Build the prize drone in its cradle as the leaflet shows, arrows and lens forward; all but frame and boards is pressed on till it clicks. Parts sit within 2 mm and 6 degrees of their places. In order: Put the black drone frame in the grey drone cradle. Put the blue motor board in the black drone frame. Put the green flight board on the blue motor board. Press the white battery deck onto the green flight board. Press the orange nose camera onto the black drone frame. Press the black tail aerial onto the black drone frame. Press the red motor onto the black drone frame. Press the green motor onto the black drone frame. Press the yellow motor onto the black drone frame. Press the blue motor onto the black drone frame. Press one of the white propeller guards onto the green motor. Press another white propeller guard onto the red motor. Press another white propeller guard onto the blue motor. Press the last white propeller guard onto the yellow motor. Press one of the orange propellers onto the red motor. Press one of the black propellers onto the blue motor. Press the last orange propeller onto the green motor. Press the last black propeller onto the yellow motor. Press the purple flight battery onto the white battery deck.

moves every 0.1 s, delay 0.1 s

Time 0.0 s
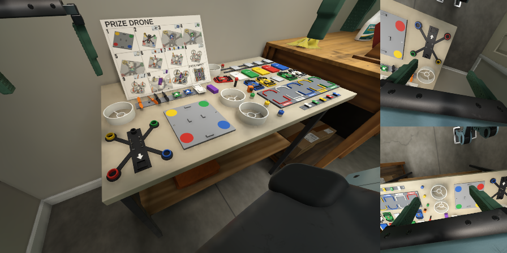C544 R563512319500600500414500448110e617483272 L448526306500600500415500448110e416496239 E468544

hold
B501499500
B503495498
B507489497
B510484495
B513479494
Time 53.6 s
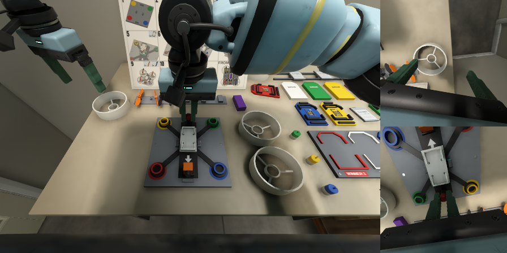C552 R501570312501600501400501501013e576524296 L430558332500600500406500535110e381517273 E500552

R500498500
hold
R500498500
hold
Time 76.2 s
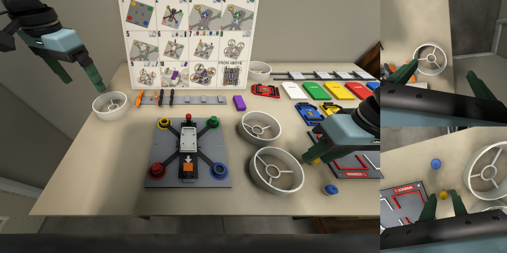C552 R575577285500600500400500501032e641535246 L430558332500600500406500535110e381517273 E500552

R500502500
hold
hold
R500500500500500500468
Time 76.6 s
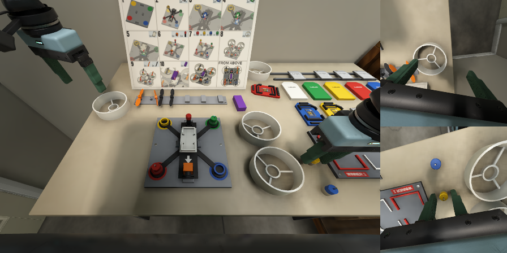C552 R575577285500600500400500501032e641535246 L430558332500600500406500535110e381517273 E500552

hold
hold
hold
R500498500
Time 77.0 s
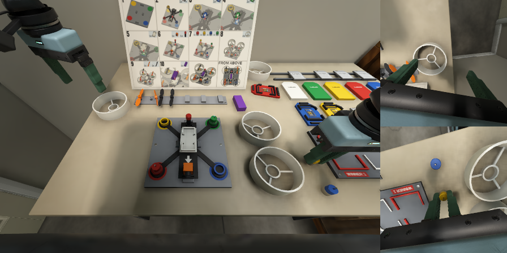C552 R575577285500600500400500501016e641535246 L430558332500600500406500535110e381517273 E500552

R500491500
R500483500
R499473500e497488503
R496465501e495485508
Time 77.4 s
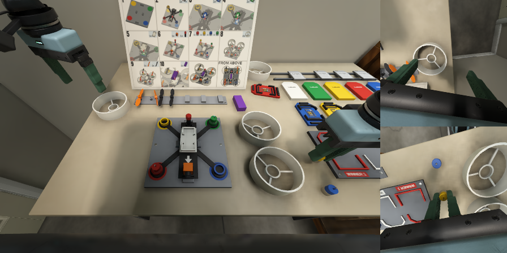C552 R575570285500600500400500501016e640532247 L430558332500600500406500535110e381517273 E500552

R485464505e486482522
R471470510e479481534
R459482513e473482540
R453492514e468484541
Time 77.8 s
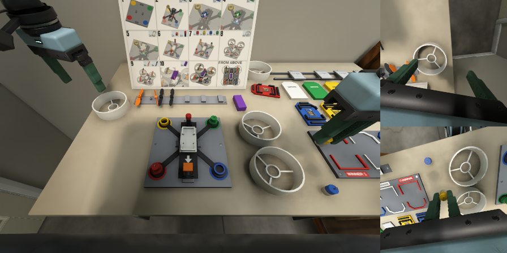C552 R563557289500600500400500501016e632524260 L430558332500600500406500535110e381517273 E500552

R452498515e464488540
R451500516e462490537
R451501516e459490534
R451500516e458491530
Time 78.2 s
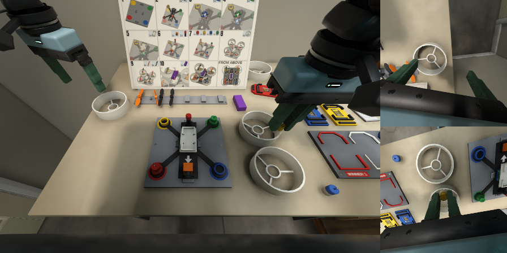C552 R542556296500600500400500501016e615519277 L430558332500600500406500535110e381517273 E500552

R451500515e455492527
R451500515e454494524
R451500516e454493520
R452501516
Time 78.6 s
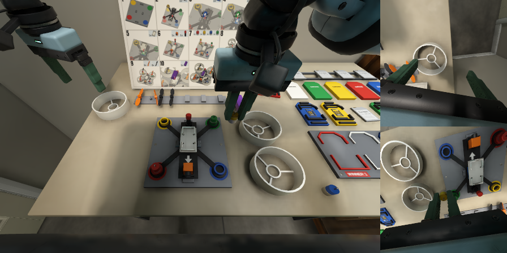C552 R520556303501600500400501501016e594515288 L430558332500600500406500535110e381517273 E500552

R452500516
R452500515500499500500
R452501516
R453505516500500501500
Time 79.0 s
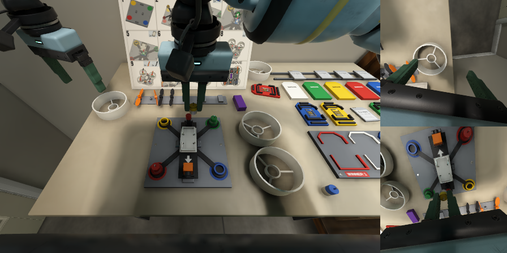C552 R499556310501600500400501501016e572515294 L430558332500600500406500535110e381517273 E500552

R458516514e460505503
R466526512
R480529507
R494527503
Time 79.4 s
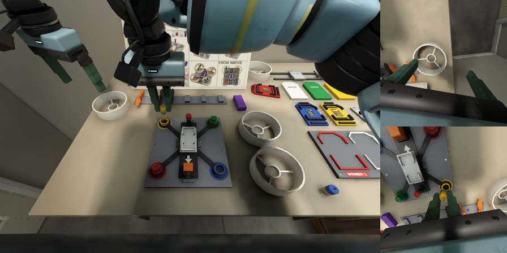C552 R484566315501600500400501501016e558519295 L430558332500600500406500535110e381517273 E500552

R500517501
R501506500
hold
hold
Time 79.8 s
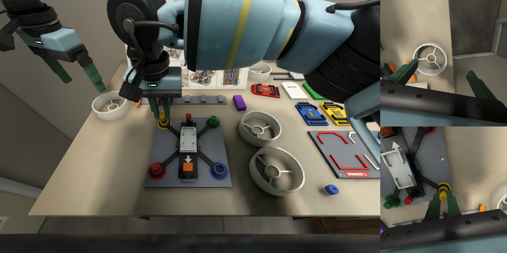C552 R484570315500600500400500501016e558521296 L430558332500600500406500535110e381517273 E500552

hold
R501501501501500499500
R501502501
R500506500501500499500
R500510500
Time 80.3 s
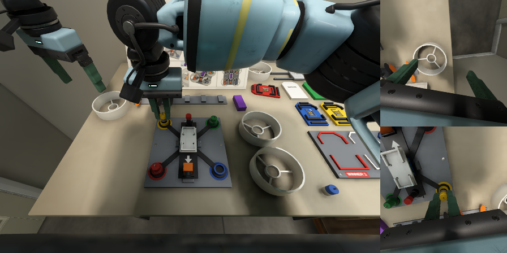C552 R484571315501600501400501501016e558522296 L430558332500600500406500535110e381517273 E500552

R500512500
R500512500
R500510500
R500508500
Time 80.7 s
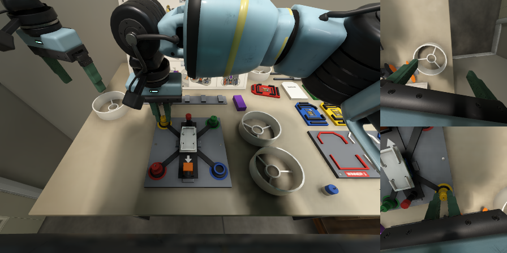C552 R484574316501600502400501501016e558523297 L430558332500600500406500535110e381517273 E500552

R500503500
R500498500
R500497500
hold
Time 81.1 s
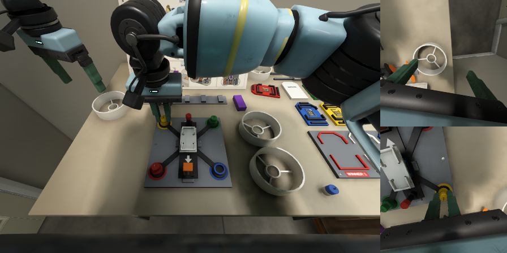C552 R484573315501600502400501501016e558523296 L430558332500600500406500535110e381517273 E500552

hold
hold
R500501500
R500502500500500500516
R500502500
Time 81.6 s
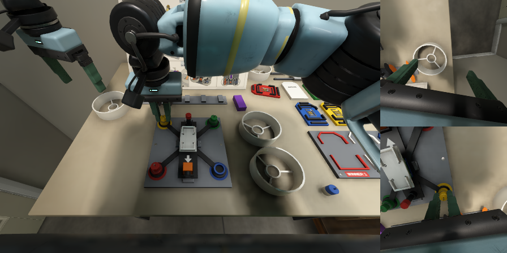C552 R484574315501600502400501501017e558523296 L430558332500600500406500535110e381517273 E500552

hold
hold
R500498499
R500485499
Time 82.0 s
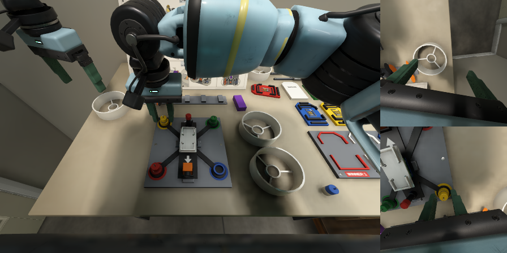C552 R484574315501600502400501501032e558523296 L430558332500600500406500535110e381517273 E500552

R502471499
R512470495499500500500
R524477488497500500500
R537486482496500500500
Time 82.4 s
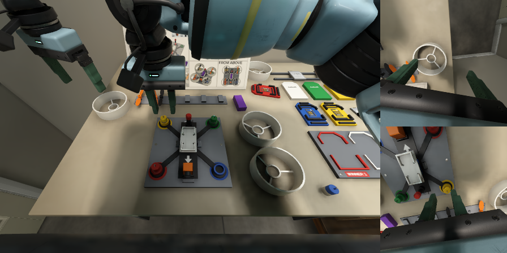C552 R489562312501600500400501501032e563517295 L430558332500600500406500535110e381517273 E500552

R545494478496500500500e547496496
R548498476496500500500
R548500475495500500500
R548500475495500499500
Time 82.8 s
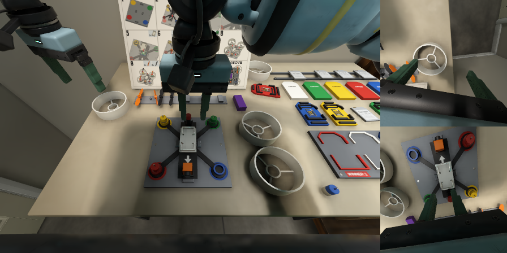C552 R509560302500600494400500501032e584517292 L430558332500600500406500535110e381517273 E500552

R549500476495500499500
R549501475495500500500e546505482
R549501475495500500500e547505478
R549500475496500500500e544506475
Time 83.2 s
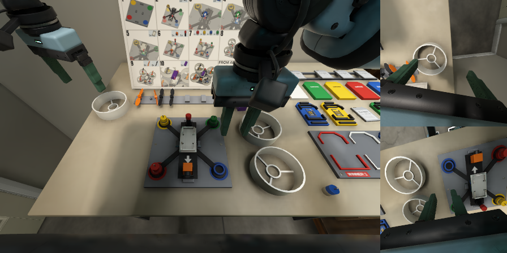C552 R530560291500599488400500501032e605520284 L430558332500600500406500535110e381517273 E500552

R548500476496500499500e542508473
R548501476495500499500e542509469
R548500476495500500500e541509464
R549500475495500500500e540512460
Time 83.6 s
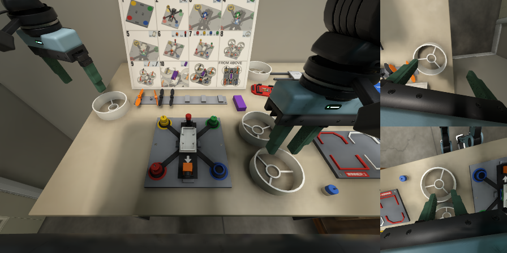C552 R551560280500598482400500501032e624524270 L430558332500600500406500535110e381517273 E500552

R548501476496500500500e536512457
R546505477496499499500e534513455
R543509478496499499500e527513456
R528516486497500499500
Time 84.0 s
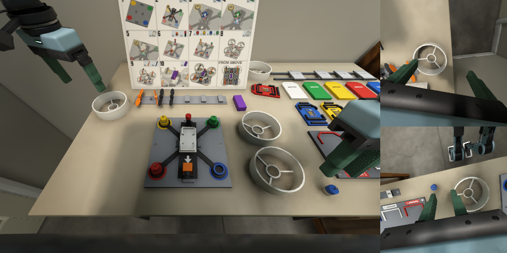C552 R571562270500597476400500501032e638529250 L430558332500600500406500535110e381517273 E500552

R512521494498500500500
R503515499
R501506500
hold
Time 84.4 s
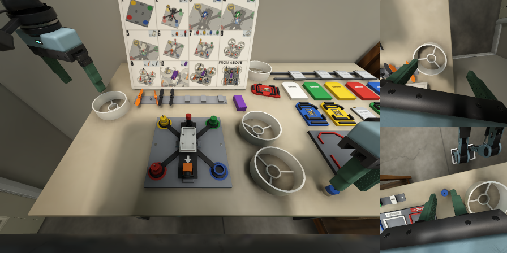C552 R575568268500597475400500501032e641533246 L430558332500600500406500535110e381517273 E500552

hold
hold
R499508500499500500500
R498515500
R499517500
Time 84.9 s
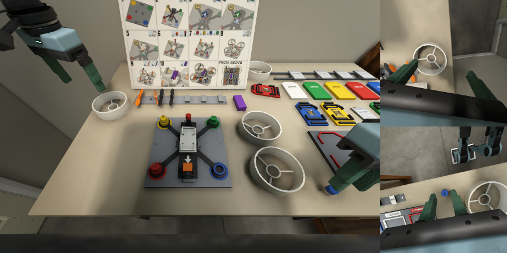C552 R575571268500597474400500501032e641534246 L430558332500600500406500535110e381517273 E500552

R500514500
R500509500
R500504500
hold
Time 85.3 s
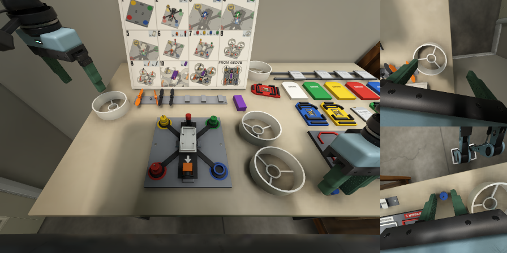C552 R574576268500597474400500500032e641535246 L430558332500600500406500535110e381517273 E500552

R500501500
R500500500500501500468
hold
R500500500
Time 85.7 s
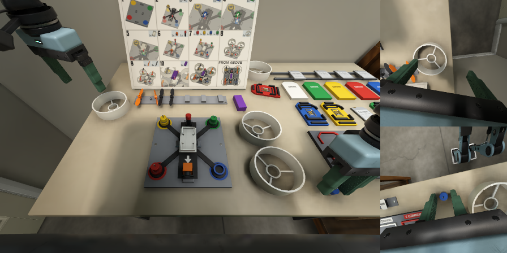C552 R574576268500597474400500501017e641535245 L430558332500600500406500535110e381517273 E500552

hold
R500499500
R500492500
R499484500500499500500
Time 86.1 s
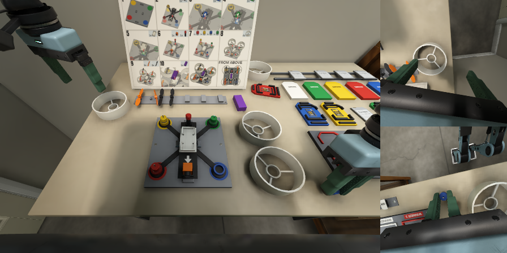C552 R574574268500596474400500501016e641535246 L430558332500600500406500535110e381517273 E500552

R494476501500498500500
R486473503500496500500e488484520
R472478506500495499500
R460486507500495500500
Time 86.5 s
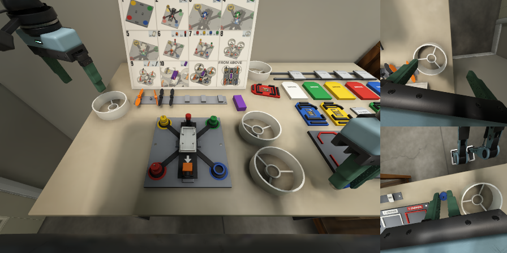C552 R568564269502597474400501496016e636529255 L430558332500600500406500535110e381517273 E500552

R454494509500495500500
R454498509500494501500e462487542
R454500508500494501500
R453500509500495501500
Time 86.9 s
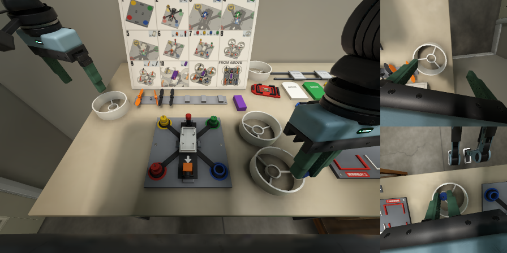C552 R547562273504597474401501487016e620524274 L430558332500600500406500535110e381517273 E500552

R453501509500495501500
R453501509500494500500e455494529
R455504509500494500500e455494524
R458508508501495501500e459498519
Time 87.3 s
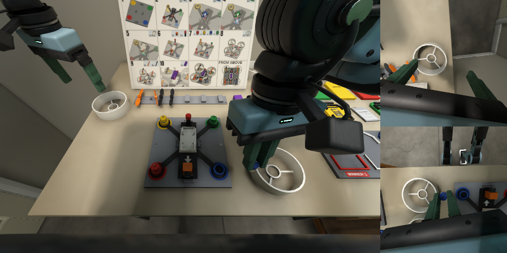C552 R527563278507596474402501479016e599522288 L430558332500600500406500535110e381517273 E500552

R471514506501497501500
R486518503500498501500
R496513501
R500505501
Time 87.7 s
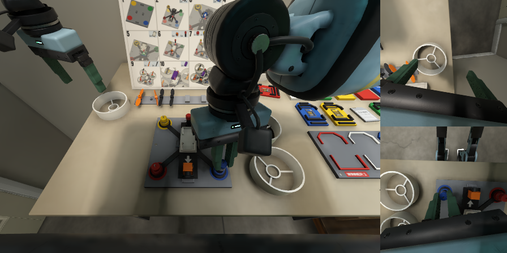C552 R518570279507597475403500475016e591525292 L430558332500600500406500535110e381517273 E500552

R500501500
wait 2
R500501500
R499501500
R499502500
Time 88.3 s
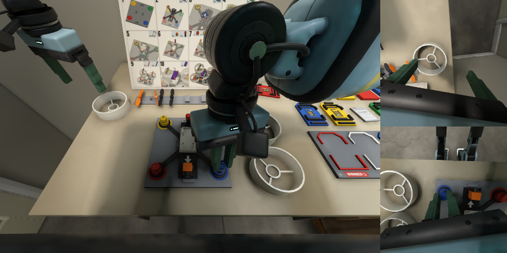C552 R518570279507597475403500475016e591525292 L430558332500600500406500535110e381517273 E500552

R500503500
R500506500
R500509500
R500511500
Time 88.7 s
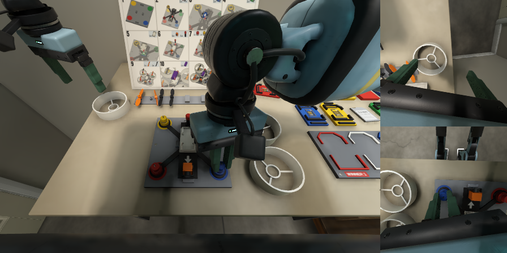C552 R518572279507597475403500475016e591527292 L430558332500600500406500535110e381517273 E500552

R500510500
R500510500
hold
R500504500
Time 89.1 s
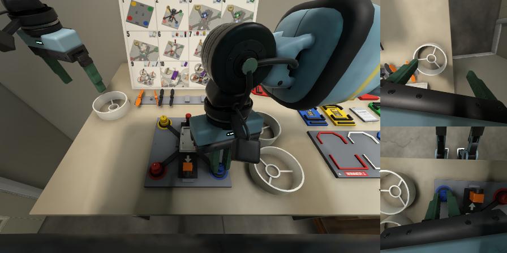C552 R518573280507597475403500475016e591527293 L430558332500600500406500535110e381517273 E500552

R500499500
R500498500
hold
hold
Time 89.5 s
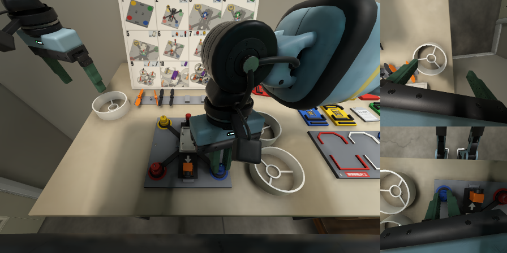C552 R518573279507597475403500475016e591527292 L430558332500600500406500535110e381517273 E500552

hold
hold
R500499500
hold
R500498500
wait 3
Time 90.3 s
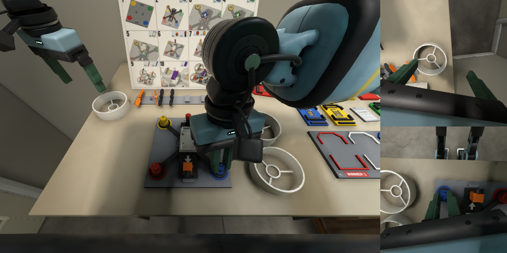C552 R518572279507597475403500475016e591527292 L430558332500600500406500535110e381517273 E500552

R499502500e500496500
R499504500500500500516e500497499
Re501500500
L500500500
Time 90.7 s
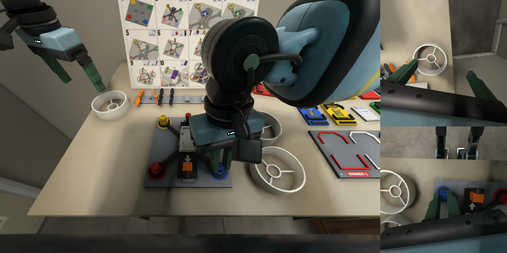C552 R518573279507597475403501475028e591526292 L430558332500600500406500535110e381517273 E500552

hold
R500497500
R501485500
R503473502501500500500
